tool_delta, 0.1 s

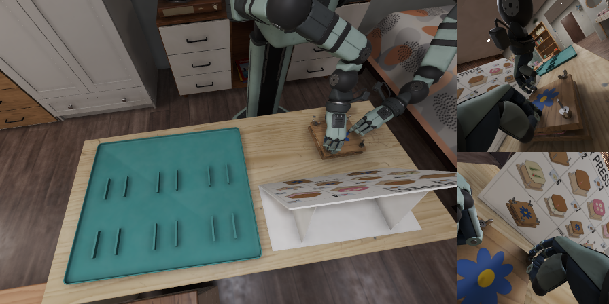R 308 570 369, 1 100 0, -9 1 -100, 7, tips 17 37 67, 18 68 105, 4 45 105, -8 34 55. L 399 578 426, -49 87 -7, 66 43 61, 0, tips 18 -37 68, 15 -39 104, 5 -37 63, -9 -34 56. Base. Camera 619, -3 85 52, 100 4 0

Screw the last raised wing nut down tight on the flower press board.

R506502500500500539499t500500500i500500500m499501501r500500500 L498505508498500499500t500499500i499498500m500500500r500500500
